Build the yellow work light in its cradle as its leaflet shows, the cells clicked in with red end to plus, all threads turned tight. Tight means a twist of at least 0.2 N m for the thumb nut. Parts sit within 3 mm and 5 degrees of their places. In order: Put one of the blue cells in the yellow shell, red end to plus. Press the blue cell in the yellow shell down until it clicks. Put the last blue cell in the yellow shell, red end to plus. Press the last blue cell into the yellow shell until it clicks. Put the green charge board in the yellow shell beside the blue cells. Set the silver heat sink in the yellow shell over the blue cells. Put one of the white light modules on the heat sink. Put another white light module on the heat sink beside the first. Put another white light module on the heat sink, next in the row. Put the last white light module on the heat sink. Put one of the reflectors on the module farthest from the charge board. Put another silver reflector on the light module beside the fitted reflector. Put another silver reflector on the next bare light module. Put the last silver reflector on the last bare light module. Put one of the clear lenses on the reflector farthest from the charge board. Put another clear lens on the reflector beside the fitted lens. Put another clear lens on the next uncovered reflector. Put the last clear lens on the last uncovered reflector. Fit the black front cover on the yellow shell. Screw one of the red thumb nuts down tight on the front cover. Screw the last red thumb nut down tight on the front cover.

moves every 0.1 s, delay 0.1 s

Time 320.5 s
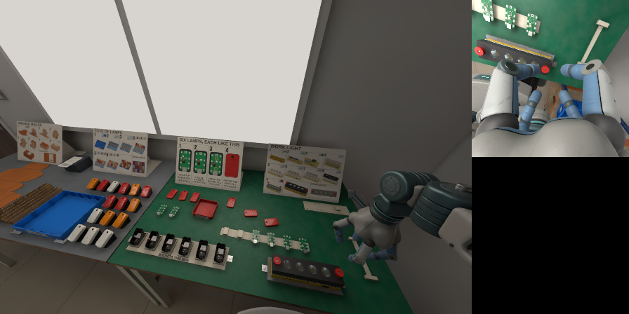C534 R593626312499600500579500438059t500461658i539500657m500539657r461500657e585553240

hold
hold
hold
hold
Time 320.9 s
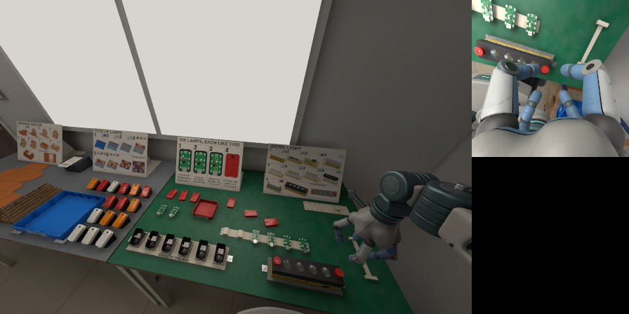C534 R593626312500600500579500438059t500461658i539500657m500539657r461500657e585553240

hold
hold
hold
hold
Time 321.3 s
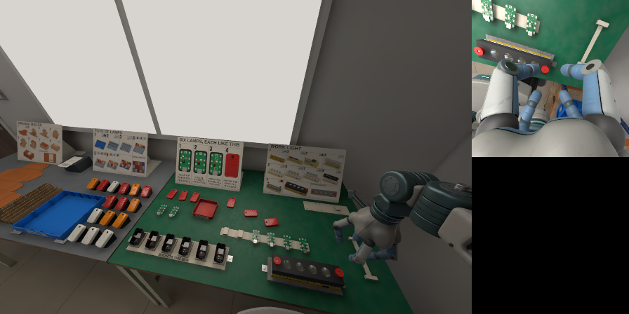C534 R593626312500600500579500438059t500461658i539500657m500539657r461500657e585553240

done
